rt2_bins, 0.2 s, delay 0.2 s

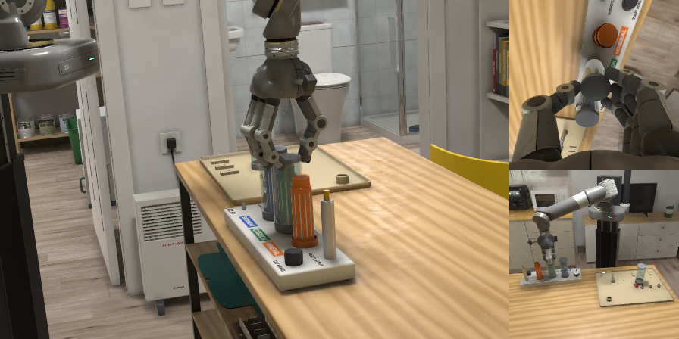R 639 -162 176, -1 -2 -100, -79 -61 2, 51, tips 0 -36 176, 30 26 177, 0 39 178, -30 25 176. Base. Camera 951 -1618 534, -24 94 -25, 97 23 -7

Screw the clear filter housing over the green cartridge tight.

0 128 128 128 128 128 127 149 128 124 128 128 134 128 128 132 128 128 134 128 128 128 128
